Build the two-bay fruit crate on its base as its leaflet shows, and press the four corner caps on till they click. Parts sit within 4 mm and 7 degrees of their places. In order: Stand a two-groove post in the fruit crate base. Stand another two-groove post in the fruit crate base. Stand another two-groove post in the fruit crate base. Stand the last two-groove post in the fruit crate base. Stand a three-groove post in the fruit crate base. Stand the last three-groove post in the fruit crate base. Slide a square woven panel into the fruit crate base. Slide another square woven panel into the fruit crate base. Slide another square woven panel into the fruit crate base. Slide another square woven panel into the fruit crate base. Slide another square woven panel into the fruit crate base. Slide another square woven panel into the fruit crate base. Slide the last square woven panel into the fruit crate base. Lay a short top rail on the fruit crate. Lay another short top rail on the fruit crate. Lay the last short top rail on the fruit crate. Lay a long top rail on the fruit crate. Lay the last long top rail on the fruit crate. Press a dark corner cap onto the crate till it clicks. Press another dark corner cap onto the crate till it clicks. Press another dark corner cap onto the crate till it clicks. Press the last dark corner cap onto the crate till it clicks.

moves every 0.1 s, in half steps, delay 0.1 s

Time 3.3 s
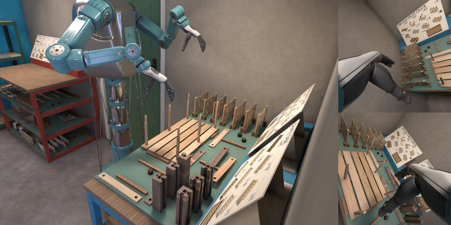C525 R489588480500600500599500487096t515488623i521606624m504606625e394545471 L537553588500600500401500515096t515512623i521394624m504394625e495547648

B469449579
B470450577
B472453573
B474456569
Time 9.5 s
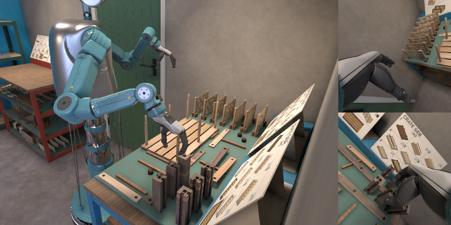C525 R505613416500600501584501447050t515514624i521579626m504580625e414582432 L496582598500600500407500462096t515512623i521394624m504394625e431580626

R498524458498514499500e500500500
R498526474498506499500
R500518488
hold
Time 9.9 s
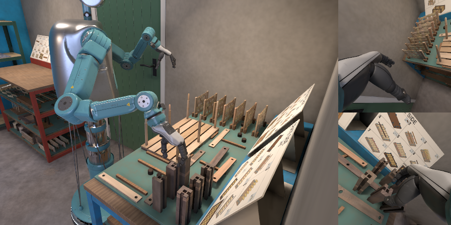C525 R505618407500600500579500439050t515515624i521579626m504580625e414582432 L496582598500600500407500462096t515512623i521394624m504394625e431580626

hold
hold
R500512500
R500524500
R500532500500502500500
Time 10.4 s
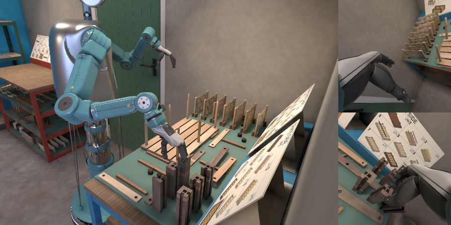C525 R505618407500600500579500439050t515515624i521579626m504580625e414582432 L496582598500600500407500462096t515512623i521394624m504394625e431580626

R500532500t500502500i500498500m500497500
R500530500t500504500i500497500m500499500
R500524500t500502500i500498500m500498500
R500518500
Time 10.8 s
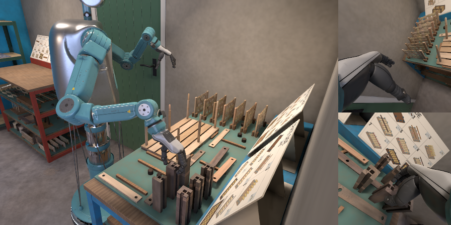C525 R505625407500600500579500439046t515516624i521577626m504578625e414585434 L496582598500600500407500462096t515512623i521394624m504394625e431580626

R500512500
hold
hold
Rt500502500i500496500m500497500
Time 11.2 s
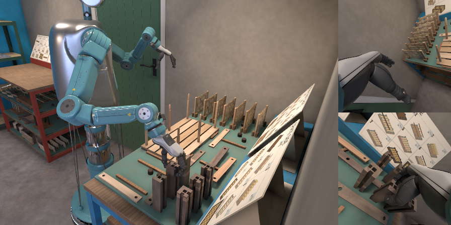C525 R505628407500600500579500439045t515517624i521577626m504577625e414585435 L496582598500600500407500462096t515512623i521394624m504394625e431580626

Rt500504500i500494500m500495500
Rt500504500i500494500m500495500
Rt500505500i500494500m500495500
Rt500504500i500494500m500495500
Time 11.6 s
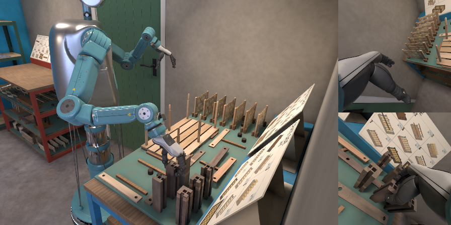C525 R505628407500600500579500439036t516520625i521571626m504572625e414585435 L496582598500600500407500462096t515512623i521394624m504394625e431580626

Rt499500500i500499500m500495500
Rt500502500i500497500m500499500
Rt500507498i500495498m500499499
Rt501512498i500492498m500498499
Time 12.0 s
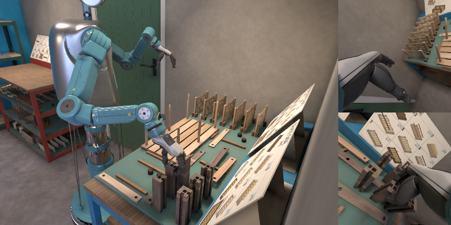C525 R505628407500600500579500439033t515520625i521568626m504569626e414585435 L496582598500600500407500462096t515512623i521394624m504394625e431580626

Rt501514497i500492498m500497499
R500496500
R500480500i499491498m500496499
R500460500500498500500
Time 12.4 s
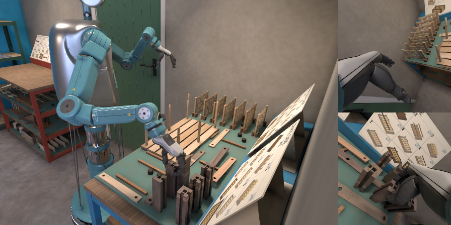C525 R505627407500600500579500439031t515522624i521568626m504569625e414585435 L496582598500600500407500462096t515512623i521394624m504394625e431580626

R500438500500490500500
R500424500500480500500
R500424500500472500500
R500432500500466500500
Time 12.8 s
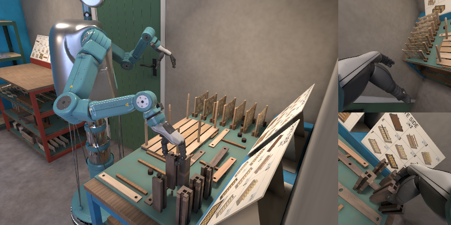C525 R505614407500600500584500446031t515522624i521568626m504569625e414581431 L496582598500600500407500462096t515512623i521394624m504394625e431580626

R501438503500462500500
R502438505500462500500
R501438510502462501500
R503440515502462501500
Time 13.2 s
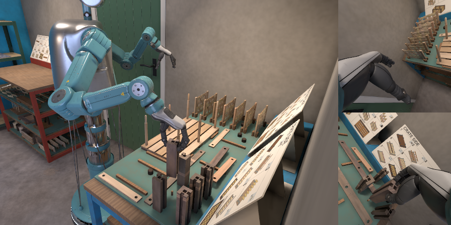C525 R505601408500600499596500471031t515522624i521568626m504569625e413574426 L496582598500600500407500462096t515512623i521394624m504394625e431580626

R504444523500462500500
R503448529500462500500
R504452534500462500500
R505456541502462501500
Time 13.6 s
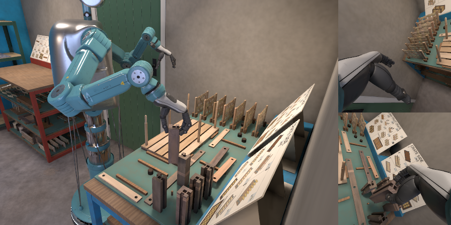C525 R506590413500600499600500498031t515522624i521568626m504569625e416569423 L496582598500600500407500462096t515512623i521394624m504394625e431580626

R506462547502462501500e518476487
R507466549500462500500
R507472554500462500500
R508476557500462500500
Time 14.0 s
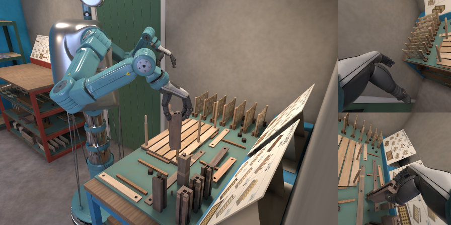C525 R507582423500600499597500525031t515522624i521568626m504569625e420565420 L496582598500600500407500462096t515512623i521394624m504394625e431580626

R509480559502462501500
R507482558502462501500
R507484558500462500500
R507486558500462500500
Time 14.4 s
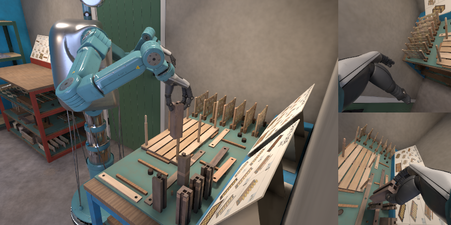C525 R509578435500600500586500551031t515522624i521568626m504569625e425562419 L496582598500600500407500462096t515512623i521394624m504394625e431580626

R509486559500462500500
R509488559502462501500
R508494561502466501500
R507502558500472500500
